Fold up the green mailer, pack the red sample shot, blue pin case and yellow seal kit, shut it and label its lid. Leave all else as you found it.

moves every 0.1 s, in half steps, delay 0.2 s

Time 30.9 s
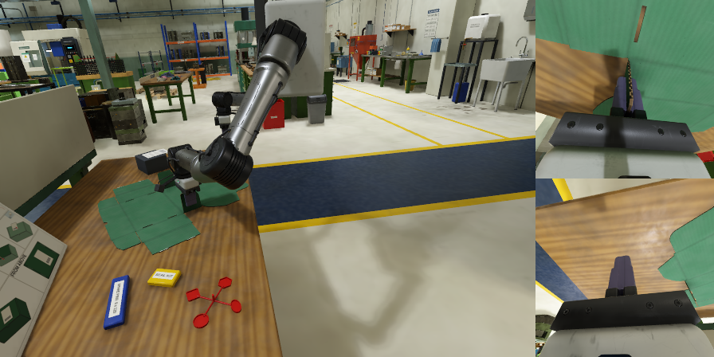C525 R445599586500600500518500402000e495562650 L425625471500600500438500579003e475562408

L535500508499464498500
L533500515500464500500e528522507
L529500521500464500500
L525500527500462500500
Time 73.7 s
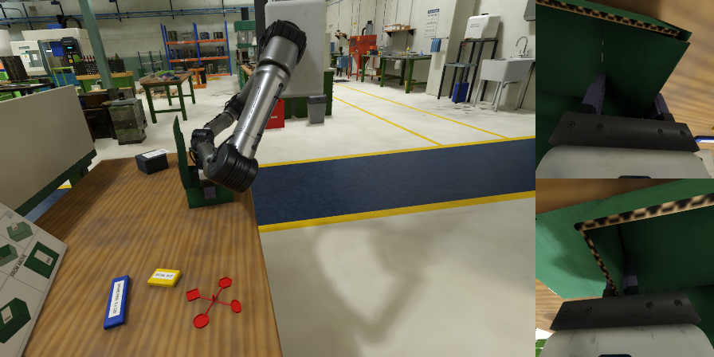C525 R428630539500600500524500403003e458569614 L441623483499600501524501403052e477567410

R501502502 L504514482
R500502504 L504510482500500500500
R498502507 L503508484500500500500
L504506488
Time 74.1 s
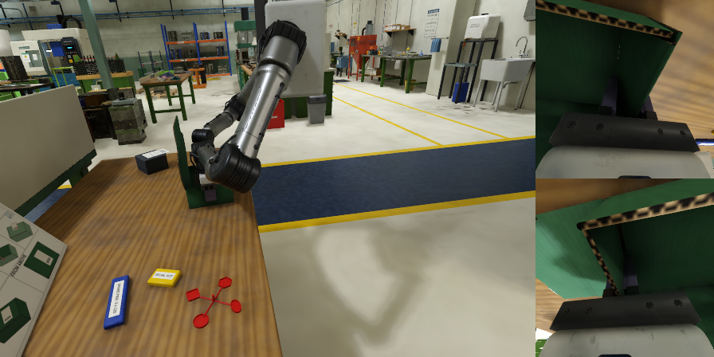C525 R428630539500600500523500403003e458569613 L442626480500600500524500403019e479566409

R499502509 L504506488
L502510489
L503512490
R498502507 L502516493
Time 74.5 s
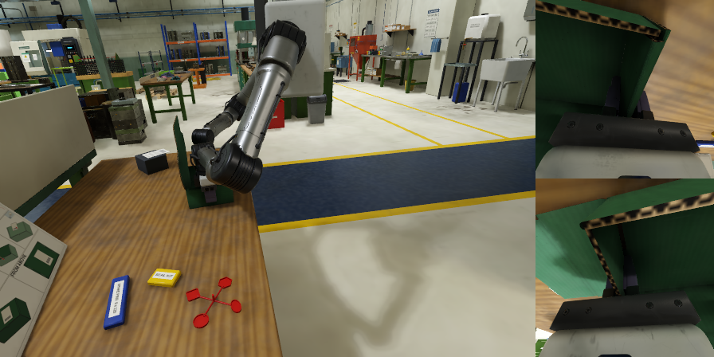C525 R428630539500600500523500403003e458569614 L442626479499600501524501403016e480566408

L502518493
L502520493
L502522493
hold
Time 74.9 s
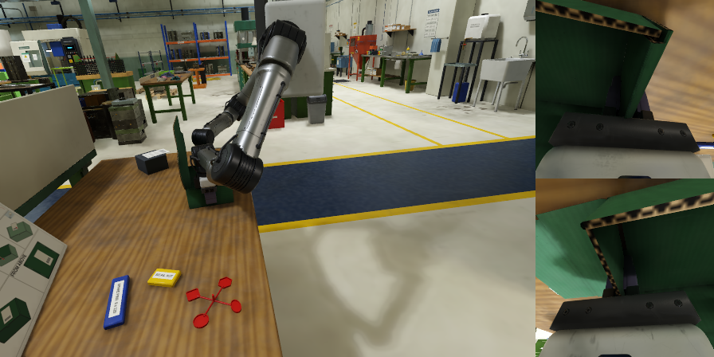C525 R428630539500600500523500403003e459569614 L442628479500600501524501403015e481566408

hold
R501500502500500500500 L501500502500500500500
hold
hold
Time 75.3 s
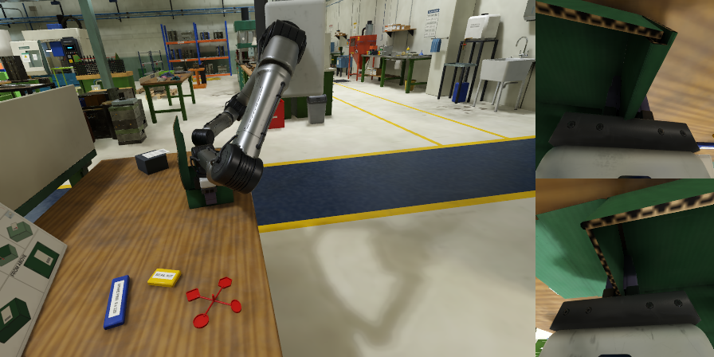C525 R428630539500600500523500403003e458569614 L442628479500600501524501403016e481566408

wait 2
R498502507 L502502499
R499502509 L503502497497500499500
R500504511 L502504495
L502510495
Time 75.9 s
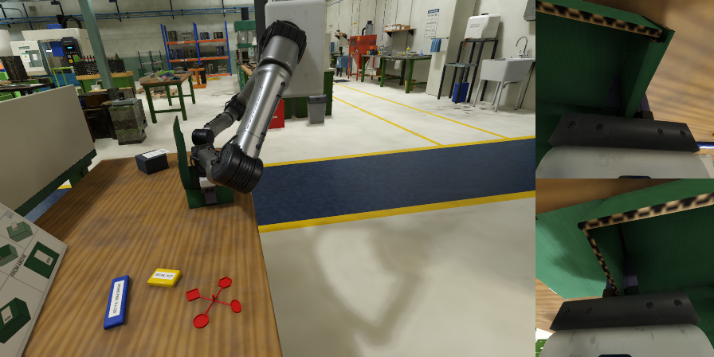C525 R428630539500600500523500403003e459569614 L442627479500600501524501403015e481566408

R499504509 L502514495
L502518495
L503522497
L503526497
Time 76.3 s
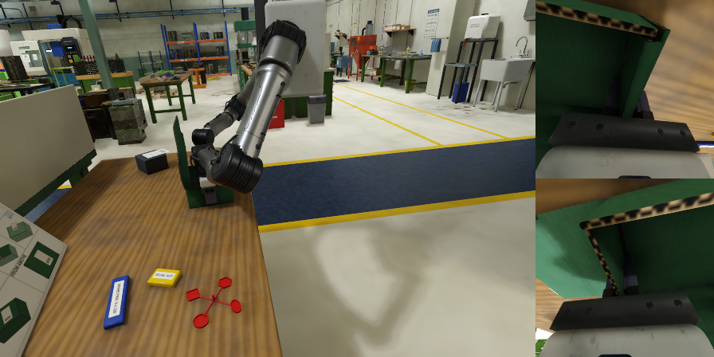C525 R428630540500600500523500403003e459569614 L442628479500600500524500403016e481566408

L503528497
L502530495
L504530494
hold
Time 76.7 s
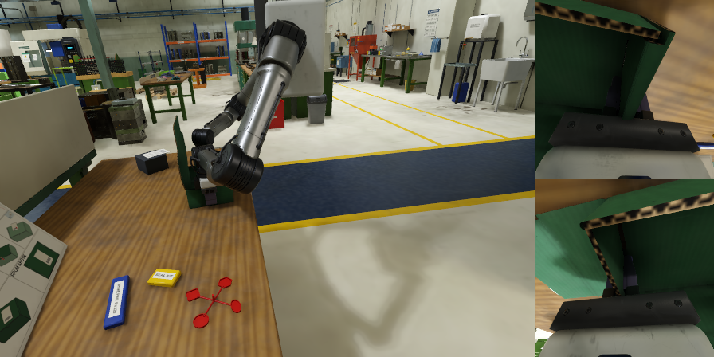C525 R428630540500600500523500403003e459569614 L442628479500600501524501403016e481566408

R500504506 L504524499
R500504504 L503518501
L502514506
R501504502 L500510506
L501508508
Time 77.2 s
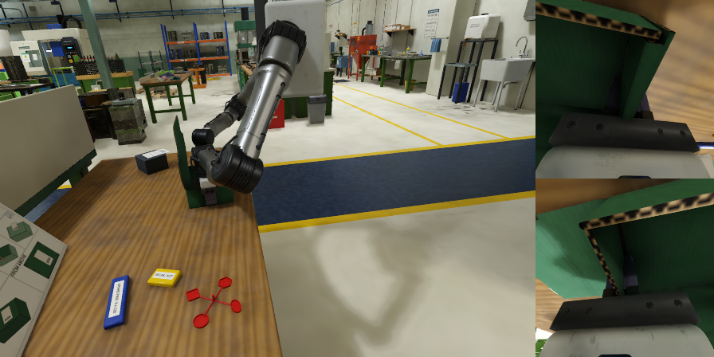C525 R428630539500600500523500403003e459569614 L442628479500600500524500403015e481567408

hold
hold
R500502504500500500540 L500510506500500500485
R500502504500500500540
R500500504500500500540
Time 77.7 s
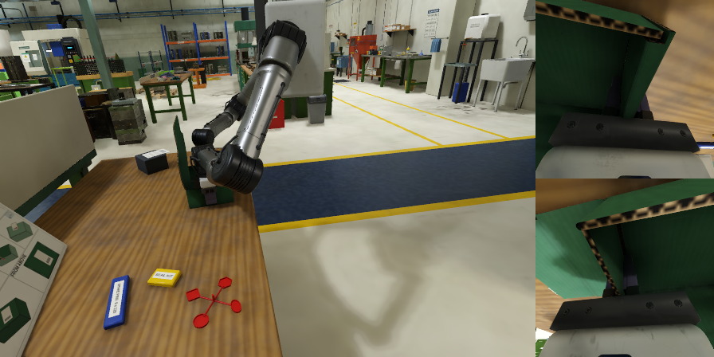C525 R428630539500600500524500403003e459569614 L442628479500600501524501403015e481567409

R500500504500500500540
R501502502500500500540
R502502499500500500540
hold
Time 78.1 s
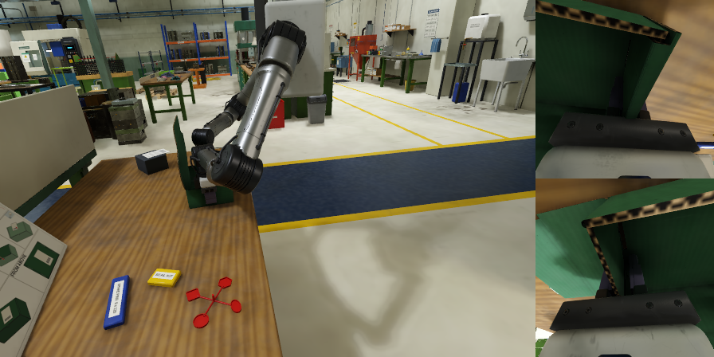C525 R428630540500600500523500403020e459569614 L442628479500600500524500403009e481567409

R501498502
R501480502
R501458502
R501434502
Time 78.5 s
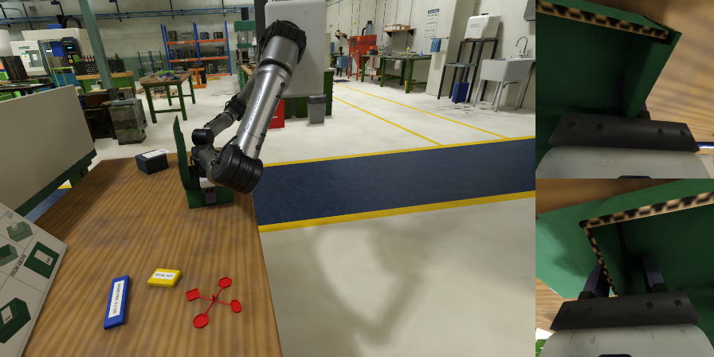C525 R428629539500600500524500403054e459569614 L442628479500600500524500403009e481567409

R499418503
R496422512
R491440529
R487466556e499470549
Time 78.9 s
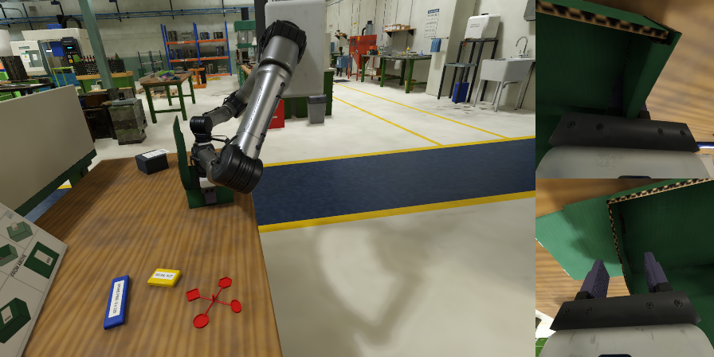C525 R428614540500600500524500403056e456566616 L442628479500600500524500403009e480567409

R480488580e512466566
R477504594
R477516598
R476528596
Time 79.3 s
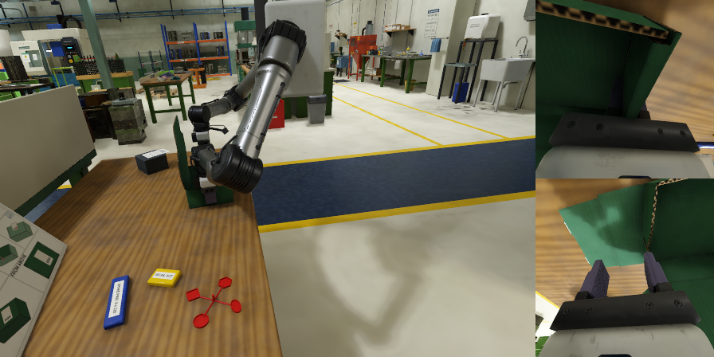C525 R425607553500600500523500403056e456560626 L442628479500600500524500403009e481567409

R477538594
R479546589
R480550584
R482552573 L501510504500500500500
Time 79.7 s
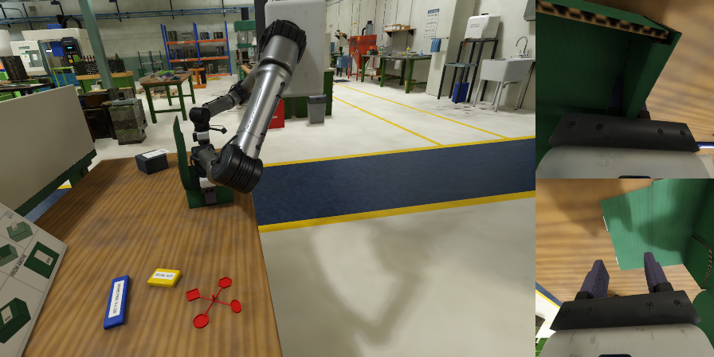C525 R419614574500600500524500403056e463555640 L442628479500600500524500403009e481567409

R485550559
R493548534
R500542513
R502528499
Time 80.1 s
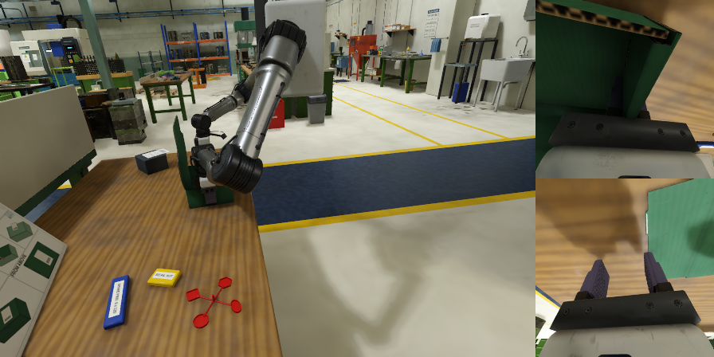C525 R416625588501600500523500403056e468553645 L442628479500600500524500403009e480567409

R501516497
R501510497
R501506497
R502502495
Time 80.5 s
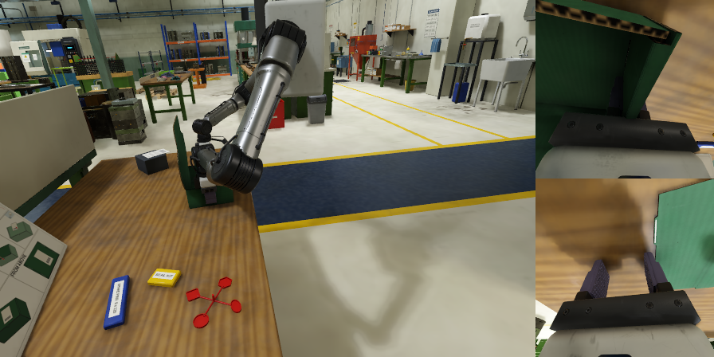C525 R416631588500600500524500403056e469556643 L442628479500600500524500403009e480567409

R502500493e494498500
R502498495
R502498495
R504500492
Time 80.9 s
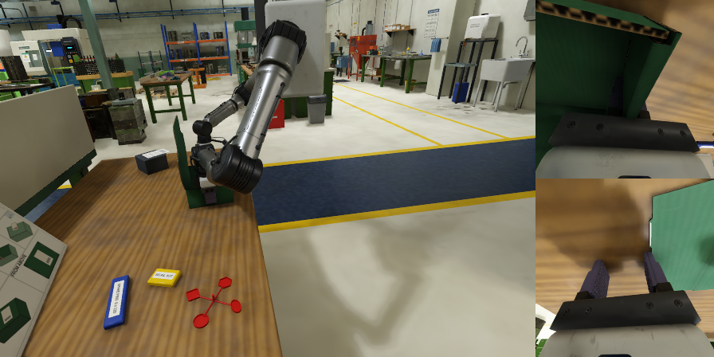C525 R416632587500600500523500403056e468556643 L442628479500600500524500403009e480567409

R503500490
hold
hold
R503490490
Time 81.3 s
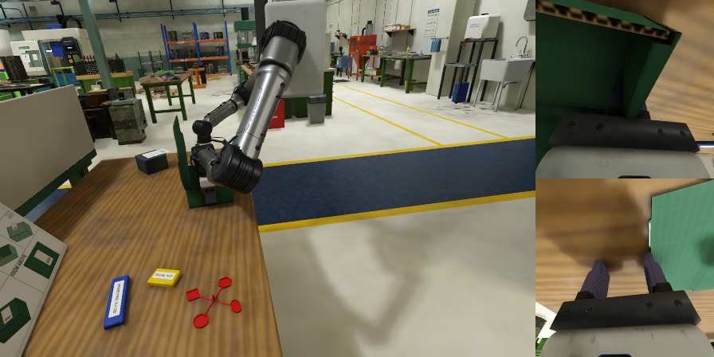C525 R416631587500600501523501403055e468556643 L442628479500600500524500403009e480567409

R503480490
R504472488
R505468483
R506468481493500498500
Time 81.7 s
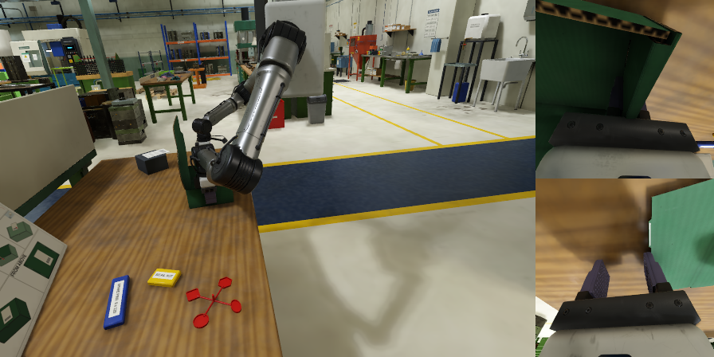C525 R416629586500600501523501403055e468556643 L442628479500600500524500403009e480567409

R506472476489500498500
R509474471489500498500
R509474471490500497500
R504484488493500498500
